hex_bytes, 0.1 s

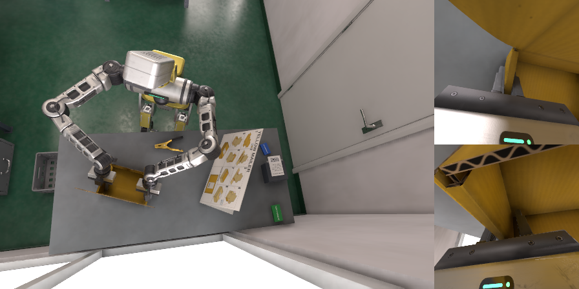R -342 1241 138, -18 89 -43, 97 8 -23, 36. L -120 1241 84, -11 88 -46, -97 0 24, 9. Base. Camera 1268, 18 94 30, 98 -19 0

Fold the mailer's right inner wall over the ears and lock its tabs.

7FF8067E27DB7F9816AC2800800800800800800ED4800800800
